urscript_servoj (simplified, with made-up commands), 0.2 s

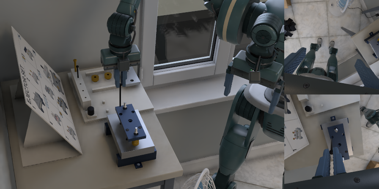R joints -11 131 -12 110 -54 57 -40, 366 -441 243, 0 1 -100, -75 66 0, 8. L joints 117 9 -88 88 -63 97 -98, 385 -35 389, 0 0 -100, 0 -100 0, 110. Torso joints 485. Base. Camera 1318 185 1171, -66 -38 -65, -53 85 4
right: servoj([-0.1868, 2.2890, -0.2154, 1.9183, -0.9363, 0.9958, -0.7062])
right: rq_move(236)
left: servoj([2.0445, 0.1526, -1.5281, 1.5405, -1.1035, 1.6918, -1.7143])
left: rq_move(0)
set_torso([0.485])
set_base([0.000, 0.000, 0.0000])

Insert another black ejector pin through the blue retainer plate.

right: servoj([-0.2047, 2.2800, -0.2164, 1.9235, -0.9501, 0.9722, -0.6977])
right: rq_move(255)
left: servoj([2.0442, 0.1523, -1.5282, 1.5395, -1.1036, 1.6920, -1.7149])
